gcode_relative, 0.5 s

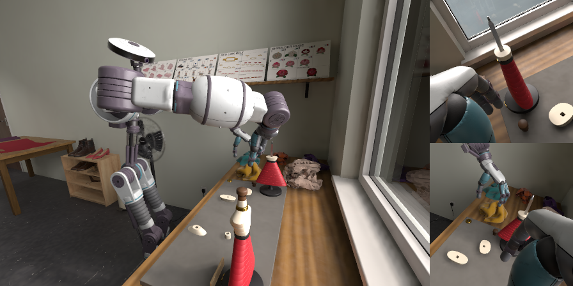R 677 -352 1117, -29 8 -95, 26 97 0, 32, tips 21 22 153, 22 94 155, 9 55 93. L 642 56 999, -5 -16 -99, -96 27 1, 87, tips 22 -4 153, 30 -111 155, 6 -112 154. Base. Camera 639 -1113 1378, -14 96 -25, 99 14 -4

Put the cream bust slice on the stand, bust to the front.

T1 G91 G1 X-1.6 Y-3.5 Z0.9 A0.0 B0.0 C0.0 S32.1
T2 G91 G1 X6.9 Y-35.6 Z-25.7 A2.4 B-0.6 C-20.3 S87.0
